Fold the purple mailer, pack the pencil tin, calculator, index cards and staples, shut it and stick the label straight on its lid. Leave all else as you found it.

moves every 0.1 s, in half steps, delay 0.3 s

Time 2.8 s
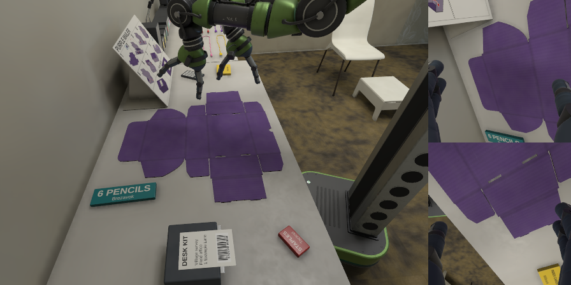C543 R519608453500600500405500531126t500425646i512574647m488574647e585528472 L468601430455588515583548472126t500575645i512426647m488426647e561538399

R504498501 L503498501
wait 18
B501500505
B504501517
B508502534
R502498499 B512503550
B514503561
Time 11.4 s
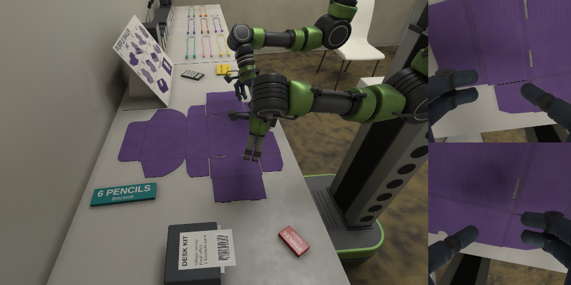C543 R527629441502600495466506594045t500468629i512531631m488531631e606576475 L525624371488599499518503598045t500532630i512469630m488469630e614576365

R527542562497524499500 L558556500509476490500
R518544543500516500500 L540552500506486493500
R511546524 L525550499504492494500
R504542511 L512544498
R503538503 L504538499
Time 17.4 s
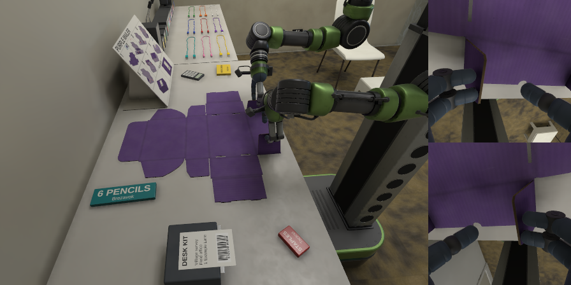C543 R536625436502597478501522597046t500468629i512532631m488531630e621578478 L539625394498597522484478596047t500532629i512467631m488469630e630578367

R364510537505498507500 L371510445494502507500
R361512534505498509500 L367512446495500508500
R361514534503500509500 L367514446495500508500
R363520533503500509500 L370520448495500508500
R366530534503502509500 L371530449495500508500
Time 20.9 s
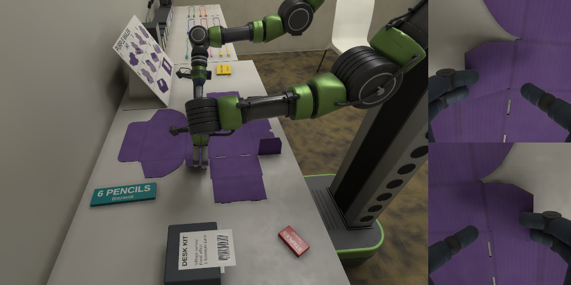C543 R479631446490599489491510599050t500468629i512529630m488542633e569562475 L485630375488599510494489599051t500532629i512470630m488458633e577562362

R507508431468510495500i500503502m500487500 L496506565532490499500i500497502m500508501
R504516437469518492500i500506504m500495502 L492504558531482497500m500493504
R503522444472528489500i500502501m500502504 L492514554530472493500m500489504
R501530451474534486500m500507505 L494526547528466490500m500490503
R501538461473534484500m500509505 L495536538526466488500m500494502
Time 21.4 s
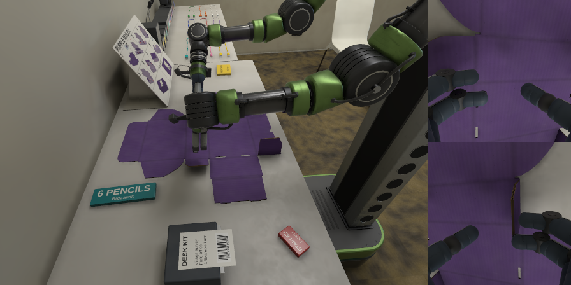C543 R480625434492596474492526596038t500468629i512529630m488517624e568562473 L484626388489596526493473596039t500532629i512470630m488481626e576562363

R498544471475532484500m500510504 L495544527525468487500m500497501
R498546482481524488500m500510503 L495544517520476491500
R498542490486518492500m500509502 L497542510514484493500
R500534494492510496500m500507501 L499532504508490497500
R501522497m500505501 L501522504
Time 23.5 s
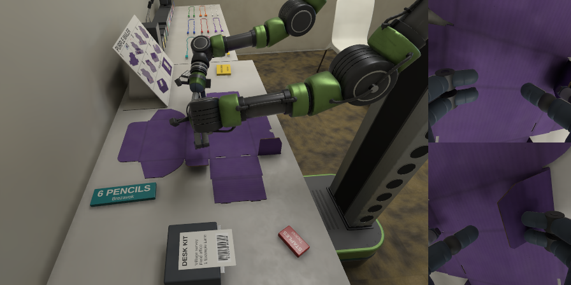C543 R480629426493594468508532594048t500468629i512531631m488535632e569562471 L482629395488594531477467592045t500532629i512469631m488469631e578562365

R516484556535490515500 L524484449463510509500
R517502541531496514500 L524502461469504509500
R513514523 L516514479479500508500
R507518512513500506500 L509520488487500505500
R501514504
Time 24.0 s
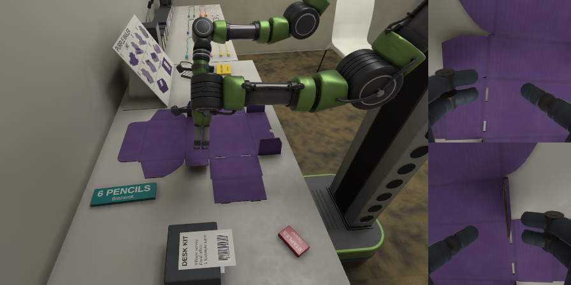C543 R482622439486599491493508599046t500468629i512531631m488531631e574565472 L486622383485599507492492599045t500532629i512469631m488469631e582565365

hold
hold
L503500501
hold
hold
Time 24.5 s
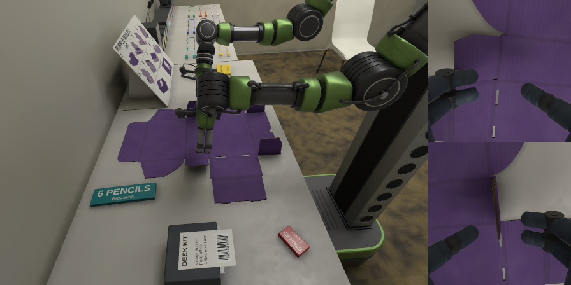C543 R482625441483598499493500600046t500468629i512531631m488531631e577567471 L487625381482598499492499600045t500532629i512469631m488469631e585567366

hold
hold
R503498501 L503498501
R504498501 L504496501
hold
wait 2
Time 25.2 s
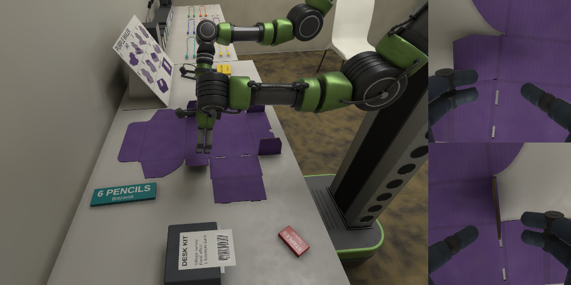C543 R482625441483598499493500600046t500468629i512531631m488531631e577567471 L487625381482598499492499600045t500532629i512469631m488469631e585567366

R502498499
hold
R506500500 L499504492502500499500
R516504498499500498500 L498510477503500497500
R535514498501500496500 L496526455507500495500
R556524496502500493500 L494544430510502492500
R569534492503500490500 L493560422512502491500
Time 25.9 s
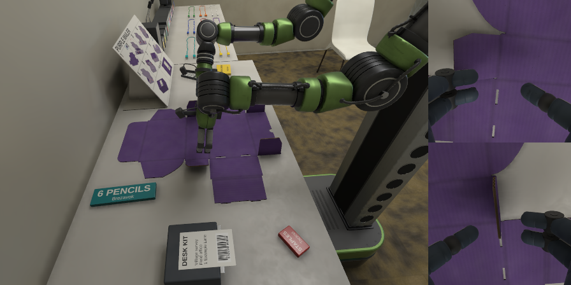C543 R483625441483598499493500600046t500468629i512531631m488531631e577567471 L487625381483598500492499600045t500532629i512469631m488469631e585567366

R575538485503500490500 L494572432512502491500
R571546474504500492500 L498570454
R563552462502500495500 L501560478
R549554461 L502542499502500499500
R534550466 L501526515
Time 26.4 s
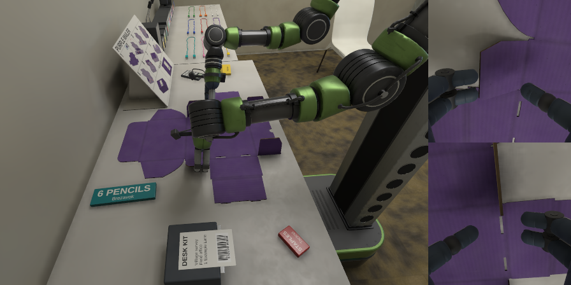C543 R493630440487599500493499600046t500468629i512531631m488531631e584570472 L486634369488599506493493600045t500532629i512469631m488469631e578562360

R523542477 L501512521
R512532487 L501504525t500501500
R506522493 L502498523
L502490518
R500508500 L504478516
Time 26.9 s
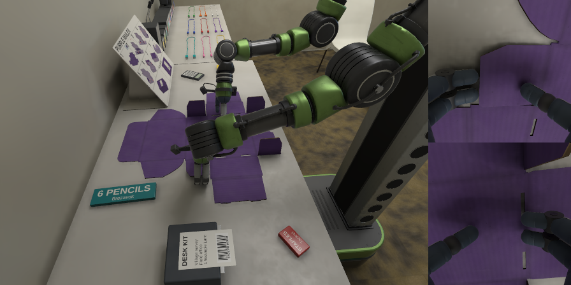C543 R502640433489599501493498600046t500468629i512531631m488531631e590572470 L485643368489599508493491599045t500531629i512469631m488469630e573559358

Rt500499501 L504464516
R501506502t500498501 L503454520i500503499m500503500
L503448525502500499500
Rt500497502 L502448533506500500500i500504499m500505499
L500448540510502498500i500504499
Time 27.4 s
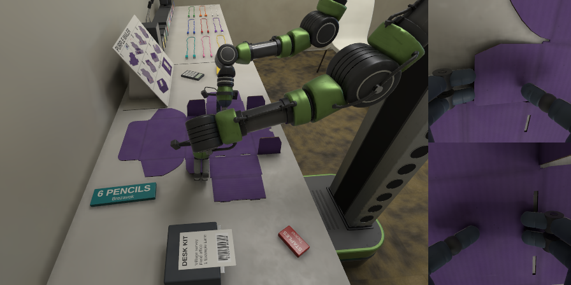C543 R503642432489599501493499600044t500470628i512531631m488531630e590572470 L485640370489599508493491599049t500532629i512466631m488466631e574560360

Rt500497502 L501454549515502501500m500505499
Rt500496502 L498458554518502502500i500503500m500502500
L497466556522502503500m500499500
L496476559526500501500
Rt500496502 L495488562527494499500
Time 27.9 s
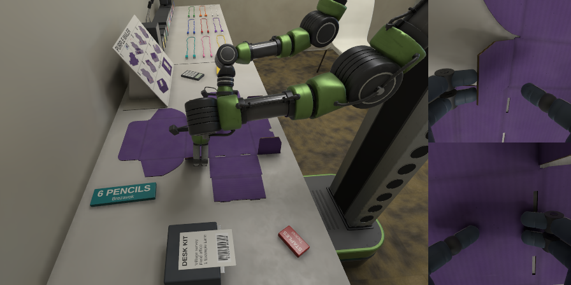C543 R503642432489599500493499600045t500469629i512531631m488531630e590572470 L485630377489599513494487599046t500532629i512469630m488470630e577562362

L492500560528486496500
L492512558527476492500
Rt500496503 L491526552528468490500i500501500
L492536541527466488500i500499500
Rm500501501 L492546531527466488500i500498500
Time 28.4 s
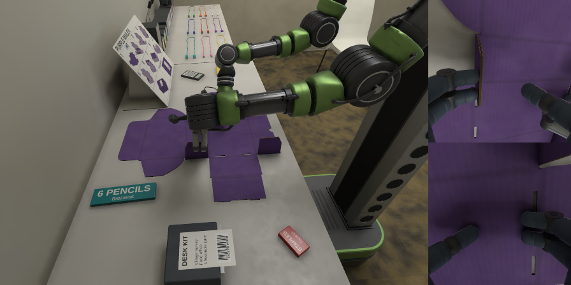C543 R503642432489599500493499600045t500469629i512531631m488531630e590572470 L484626387488596527493472596045t500532629i512470630m488469630e576562363

Rt500495503 L492546520522472490500
L496546512516480492500
L498538505509488495500m500500501
L499526503
L501516502
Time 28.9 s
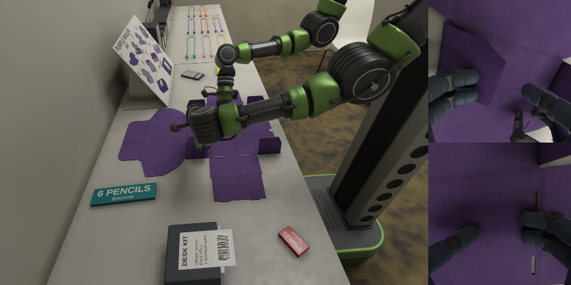C543 R503642432489599500492499600045t500469629i512531631m488531631e590572470 L482633397488589543469455584046t500532629i512470630m488469630e575560364

Rt500494502
hold
Rm500501501 Li500499501
Lm500499501
hold
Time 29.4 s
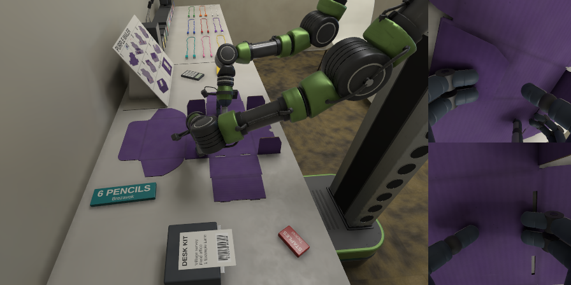C543 R503642432489599500492499600045t500469630i512531631m488531631e590572470 L481638398487588546464453580045t500532629i512470630m488470630e572558364

Rm500502501 L503496501499502503500m500498501
L502488499494504502500i500498502
R502502499t500494502 L505472496487510505500
R503496501 L507454489479516506500
R498480507 L510442481469522507500i500500499
R493462515m500501500 L511438471465528509500i500501499
R482442528t500503499i500498499m500499499 L513442459462530507500
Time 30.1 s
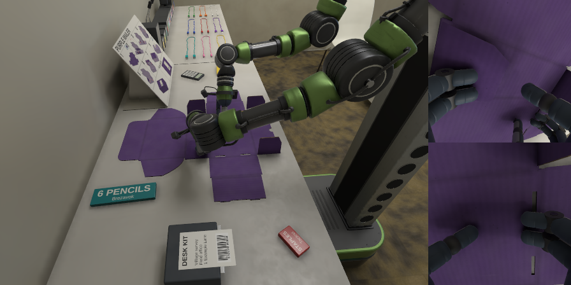C543 R502642432489599500493499600046t500468630i512531631m488531631e590572470 L481637398487589543466455583047t500532629i512468631m488469631e573559364

R472432540t500509497i500496499m500496499 L514446444462530507500m500501500
R456428542499500503500t500504498i500501500m500499499 L518454438462524507500m500501499
R437426538498500505500 L522464437462518507500
R424436526496500508500t500499500m500501500 L524480449465510509500
R420452514497500510500i500501500 L522500462469504509500
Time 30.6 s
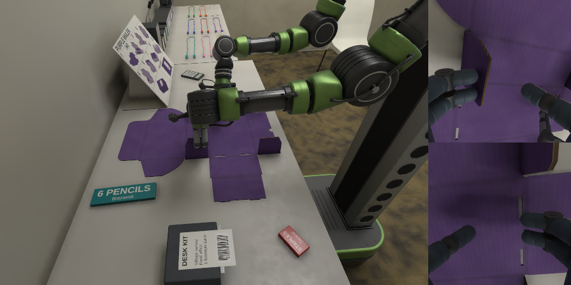C543 R500635436489599500493499600046t500467630i512529630m488531631e589572471 L483626391488596524484474595047t500532629i512469631m488468631e578563365

R432476506497500510500 L518514479477500508500
R453496500 L509520488487500505500
R474508499 L502518495492500503500
R491508499499500503500
hold
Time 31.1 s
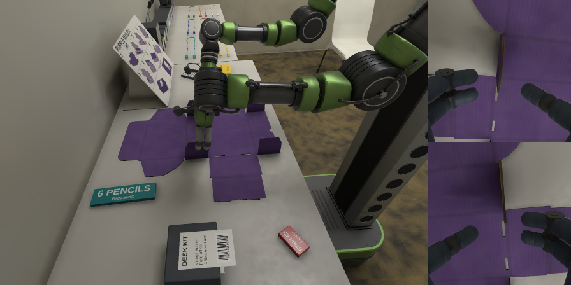C543 R486624440485599498493500600046t500468629i512531630m488531630e579568472 L487623381484599503492496600046t500532629i512469631m488469630e584566366

L503500501
hold
hold
hold
R501502502t500504500i500496500m500496500 L503504501t500496500i500504500m500504500
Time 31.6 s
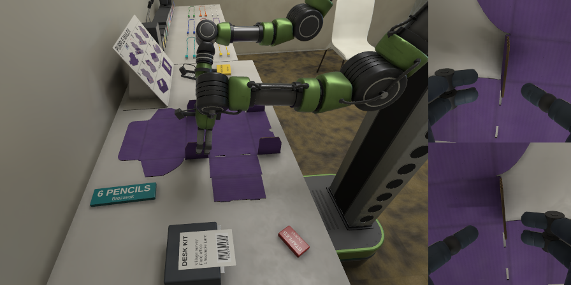C543 R482625440483599498493501600046t500468629i512531630m488531630e577567471 L487625380483599499492499600046t500532629i512469631m488469630e585567366

R499508503t500505500i500495500m500495500 L501508502t500495500i500505500m500505500
R499516503i500495500m500495500 L499516503i500505500
R498524505t500505500i500495500m500495500 L499522504t500495500i500505500m500505500
R499522504t500505500i500495500m500495500 L499522504t500495500i500505500m500505500
R499518504t500505500i500495500m500495500 L499518504t500495500i500505500m500505500
R501510502t500505500i500495500m500495500 Lt500495500i500505500m500505500
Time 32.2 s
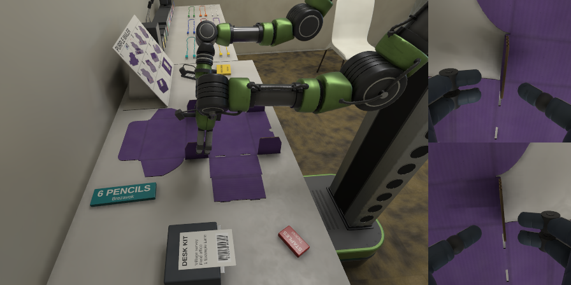C543 R482626441483598498493501600037t500472629i512527630m488526630e576566471 L487626381483599499492499600038t500528629i512473631m488473630e584566366

Rt500505500i500495500m500495500 L501504502t500495500i500505500m500505500
Rt500505500i500495500m500495500 Lt500495500i500505500m500505500
R502500499t500505500i500495500m500495500 Lt500495500i500505500m500505500
Rt500505500i500495500m500495500 Lt500495500i500505500m500505500
Rt500504500i500495500m500495500 Lt500495500i500505500m500505500
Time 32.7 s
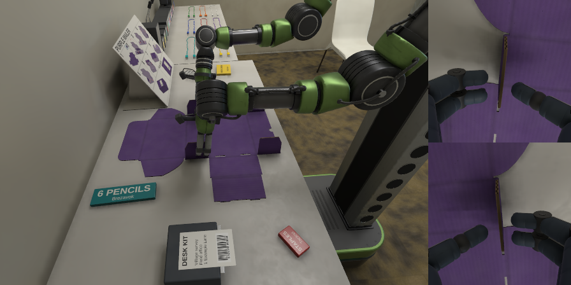C543 R482630441483598498493501600024t500479629i512520630m488520630e576566472 L486630381483599499492499600025t500522629i512479631m488480630e584566366

Rt500504500i500495500m500495500 Lt500495500i500505500m500505500
Rt500504500i500495500m500495500 Lt500495500i500505500m500505500
Rt500504500i500495500m500495500 Lt500495500i500505500m500505500
Rt500504500i500495500m500495500 Lt500495500i500505500m500505500
Rt500504500i500495500m500495500 Lt500495500i500505500m500505500
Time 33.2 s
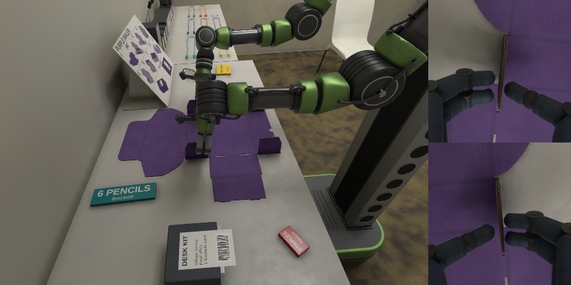C543 R481630441483598498493501600010t500486629i512513630m488513630e575566472 L486630381483599499492499600010t500514629i512487631m488487630e584566366

Rt500501500i500500499m500499500 Lt500498499i500502499m500502499
Rt500506496i500496497m500496497 Lt500492493i500507495m500506495
R503500501501500502500t500512490i500491494m500491493 L502500499501500502500t500486488i500511492m500511492
R504500501500500506500t500516487i500488492m500487491 L504500501500500506500t500484487i500512491m500512492
R509500501500500513500 L509500501498500513500t500485489i500513492m500512493
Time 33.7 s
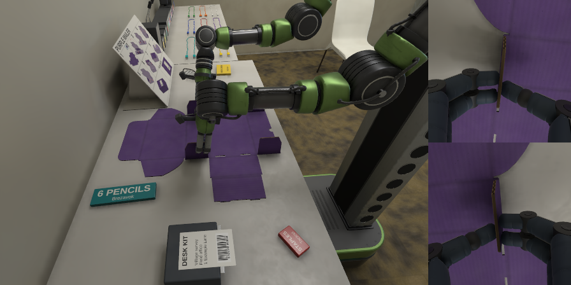C543 R481630441483598498493501600000t500490630i512508631m488508631e575566472 L486630381483599499492499600000t500509630i512492631m488492631e584566366

R517500500498500524500t500514489i500488493 L516500503498500524500
R522498501497500533500t500514490 L522498503497500533500
R528498500497498539500 L527498503497500539500
R530500500497500544500 L529500504497500544500
R530500500498500546500 L529502504498500546500
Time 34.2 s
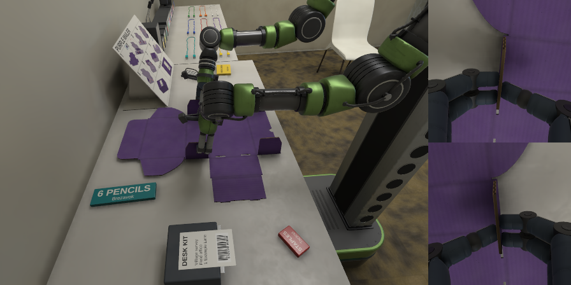C543 R482630441475597498493500600000t500492627i512507629m488507629e579568472 L487630381475597499492499600000t500507628i512493630m488493629e588568366

R530502500498500546500 L529502504498500546500
R530506502497500544500 L531506504498500546500
R532508501496500542500 L531508504496500542500
R535512502496500536500 L536512504498500535500
R537516501498500529500 L537516503497500527500
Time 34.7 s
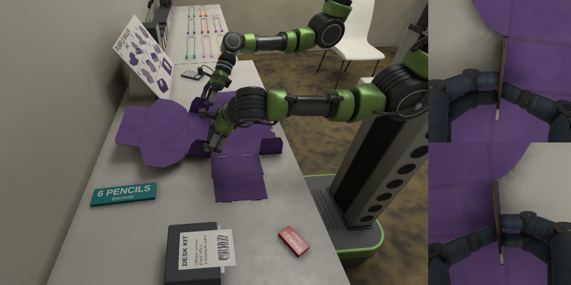C543 R487629442448585496492500600000t500492627i512507630m488507629e598575474 L491629382448585496492500600000t500507628i512493630m488492629e606575367

R539520503 L539520503500500517500
R539524503 L537524503
R537530501 L537528503
R535534502 L536532504500502500500
R532536501 L533534503
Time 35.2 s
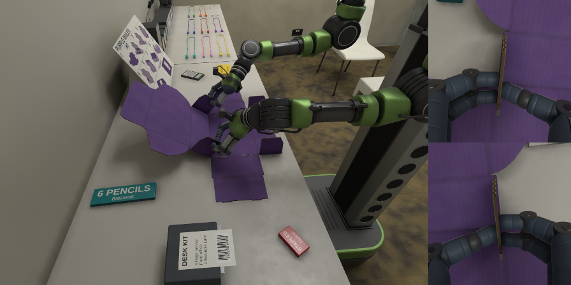C543 R492630442431572495493500600000t500492627i512507629m488507630e613577476 L497630382431572494492500600000t500507628i512493629m488493630e621577367

R530538502 L531536504t500487491m500513491
R525540499t500512493m500486491 L527538503
R521538499499498498500 L525536504501498497500
R513534500499494498500 L523532504501496497500
R504528499499490498500 L523528504501492497500
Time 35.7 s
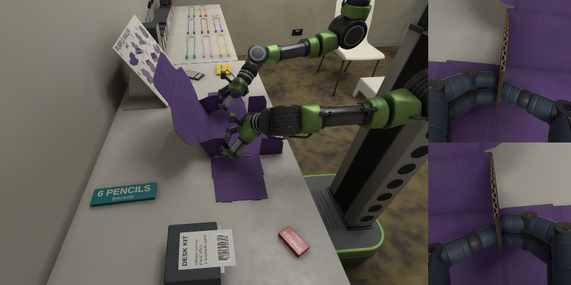C543 R498634443430571495493500600000t500493626i512507629m488507631e619578477 L503635382430571494492500600000t500506627i512492629m488492631e627578367

R493520498499486498500i500487493m500485489 L523518504501488497500
R486514497499482498500 L523512504501484497500i500513493m500514490
R482508498499482498500 L525508504501482497500
R482506496499482498500 L523506504499482498500
R486506497499484498500 L518506504499486498500
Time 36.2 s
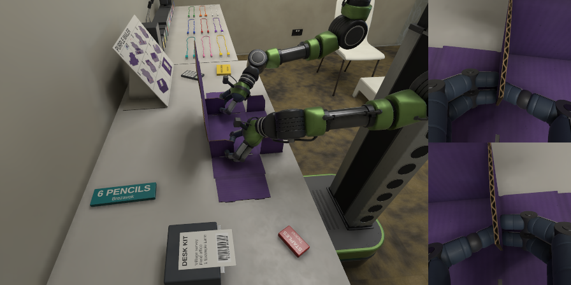C543 R500639442430571491487500599000t500493626i512508629m488507631e619578477 L507639383431571491487500599000t500506627i512492629m488492631e631578367

R490506497499488498500 L514504503502490499500
R495506498 L510504503502494499500
Lt500487492m500515489
Rt500511494m500485488
R499506498501498497500
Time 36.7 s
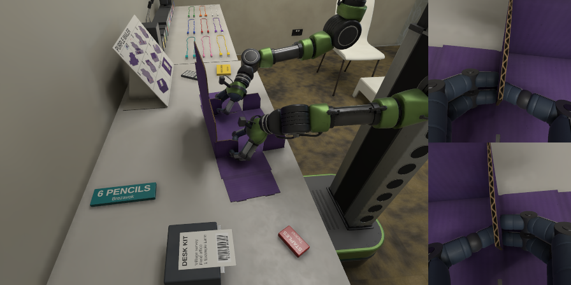C543 R497639442431571484477500597000t500493626i512507629m488507631e614577477 L510639383432571484477500597000t500506627i512492629m488492631e635577367

L504504501501500497500
hold
hold
Rm500484487
B496500500
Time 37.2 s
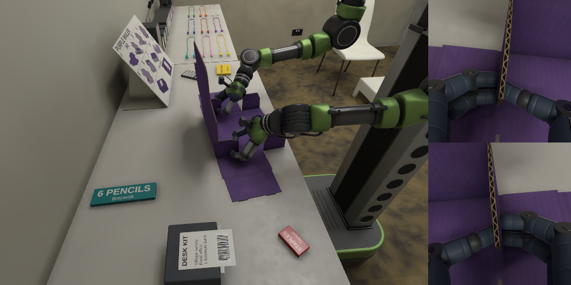C543 R496639442432571484476499597000t500493626i512507629m488507631e613577477 L511639383432571483476500597000t500507627i512492629m488492631e636577367

Li500512494m500515488 B484499501
B468498503
L511500502 B454497504
B447496505
B447496504
B455497504
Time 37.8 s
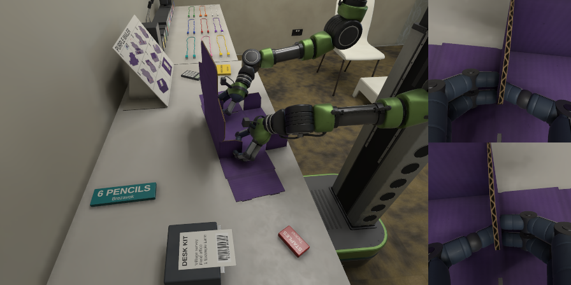C543 R500640442432572484476499597000t500493627i512507629m488507630e619577477 L515640383432572483476500597000t500507628i512493629m488492630e642577367

B470498502
B488499501
hold
hold
hold
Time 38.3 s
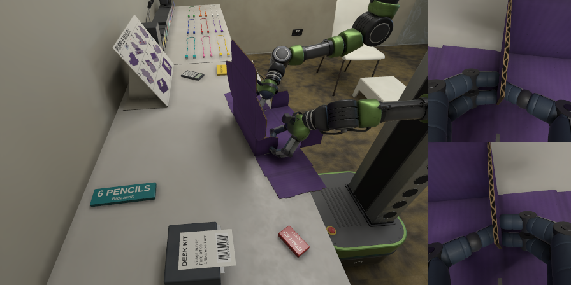C543 R528639444432571483474499597000t500492627i512507630m488507630e642577481 L544639386432571482474500597000t500507628i512493630m488492630e667577371

hold
hold
hold
hold
Rt500511495i500488493m500484487 Lt500487492m500515488
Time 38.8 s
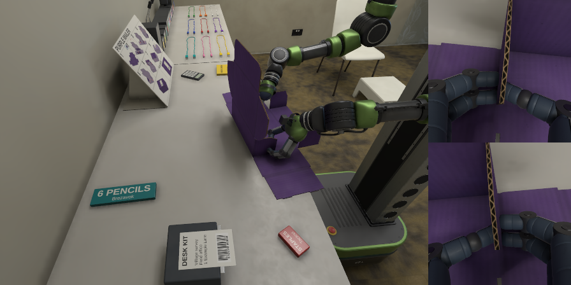C543 R525640443432572483474499597000t500492627i512507629m488507630e642577481 L541640385433572482474500597000t500507628i512493630m488493630e667577371

hold
hold
R502498499500500500500t500506497i500494497m500491494 L502500499500500500500
R500496500t500500499i500499500m500499500
R500494500t500498500i500501500m500501500 L502502499
R502492499t500497500i500503500m500503500
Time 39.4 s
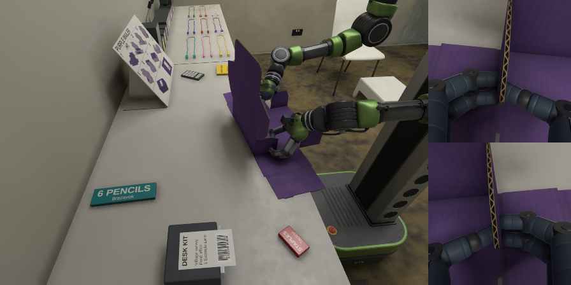C543 R526640444432572483474499597000t500492628i512507630m488507630e642577481 L542640385433572482474500597000t500507628i512493630m488493630e667577371

R503488501t500497500i500504500m500504499 L503504501
R504484501t500492500i500509500m500509499
R509478501t500491501i500510500m500510500
R513472502501500502500t500492501
R516466503t500496501
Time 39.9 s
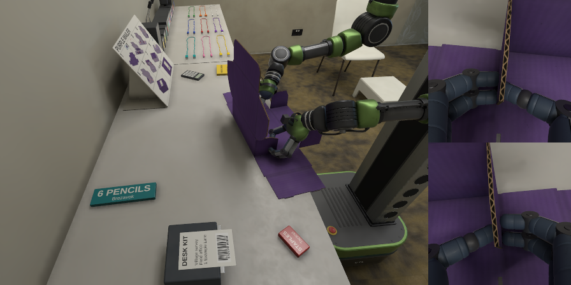C543 R526639443433572483474499597003t500489628i512509630m488510631e642577481 L542640385433572482474500597000t500507628i512493630m488493630e667577371

R516462503499500503500t500498501i500502501m500502500
R516460503
R516464503
R513470502
R509478501
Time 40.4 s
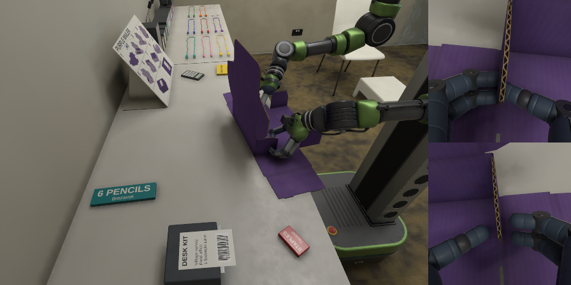C543 R528633444432571483474499597022t500480629i512519630m488519631e646577481 L542640385433571482474500597000t500507628i512493630m488493630e667577371

R504486501501500502500
hold
hold
Lt500488493i500512493m500516487
hold
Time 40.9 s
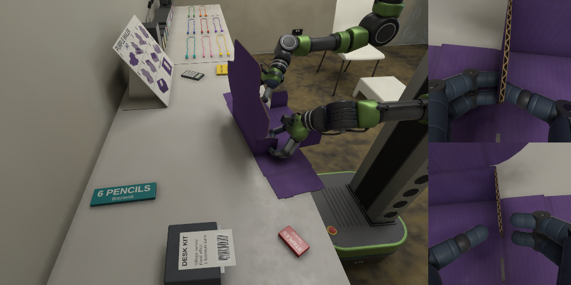C543 R530628444432571482474499597023t500479629i512520631m488520630e649578482 L542640385433571482474500597000t500507628i512493630m488493630e667577371

hold
Rt500497502i500502502m500502502
Rt500486512i500513511m500513511
Rt500466518i500533517m500533517
Rt500455514i500542514m500542514
Rt500462504i500536505m500536505
Rm500520500
Rt500490498i500513498m500513498
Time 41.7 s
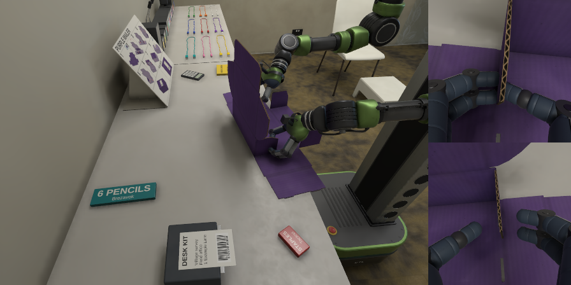C543 R530627444431570483475499597052t500464641i512534642m488534642e649578482 L542640385433571482474500597000t500507628i512493630m488493630e667577371

Rt500496499m500507499
Ri500504499
Rt500504499i500496500m500496500
Rt500518504i500481505m500482505
Rt500531506i500479505m500479505
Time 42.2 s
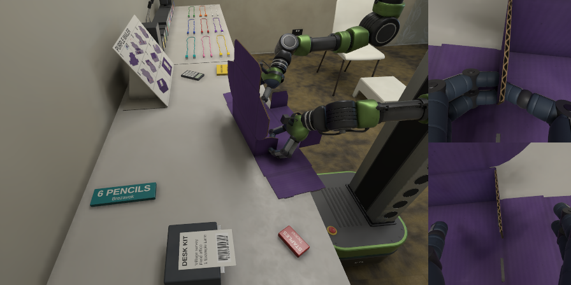C543 R530627444431570483475499597126t500425646i512573647m488573647e649578482 L542640385433571482474500597000t500507628i512493630m488493630e667577371

Rt500531504i500479504m500479504
Rt500531501i500479502m500479502
Rt500530497i500479501m500479501
Rt500528495i500479499m500479499
Rt500522495i500479498m500479498
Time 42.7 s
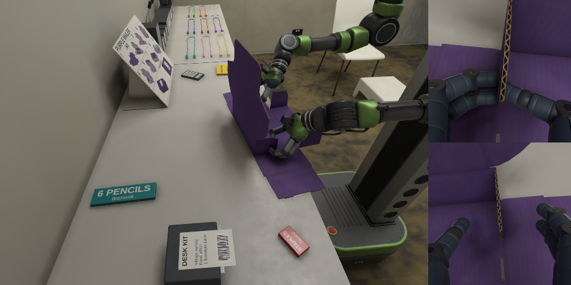C543 R530627444431570483475499597077t500457651i512551652m488551652e649578482 L542640385433571482474500597000t500507628i512493630m488493630e667577371

Ri500479496m500479496
Ri500480495m500480495
Ri500484495m500484495
hold
hold
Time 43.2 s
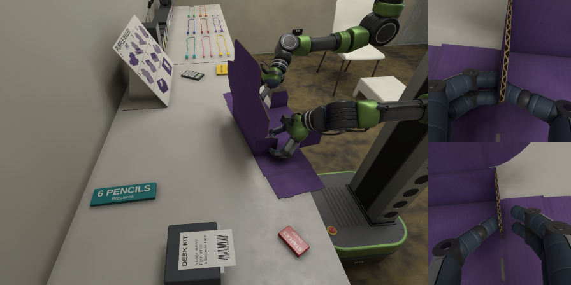C543 R530627444431570483475499597011t500491645i512519650m488519650e649578482 L542640385433571482474500597000t500507628i512493630m488493630e667577371

Rt500502499i500494497m500493497
Rt500504498i500497499m500497499
Rt500515493i500489496m500490496
Rt500524486i500482492m500483492
Rt500526484i500479489m500480489
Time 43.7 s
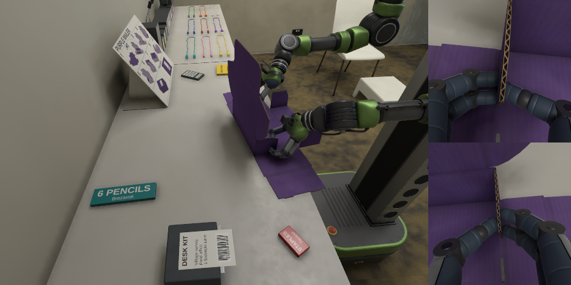C543 R530627444431570483475499597000t500491645i512508646m488508646e649578482 L542640385433571482474500597000t500507628i512493630m488493630e667577371

Rm500479489
Rt500524485
hold
R502502499
hold
R502504499
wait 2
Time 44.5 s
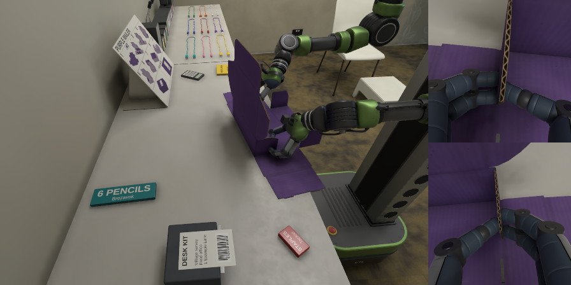C543 R530628444431570483475499597000t500494644i512508646m488508646e649578482 L542640385433571482474500597000t500507628i512493630m488493630e667577371

hold
R502502499 Lt500494498i500507497m500509494
Lt500500501i500501500m500501500
Lt500502500i500499500m500499500
L500502500t500503499i500497500m500497499
Lt500503499i500496500m500496499
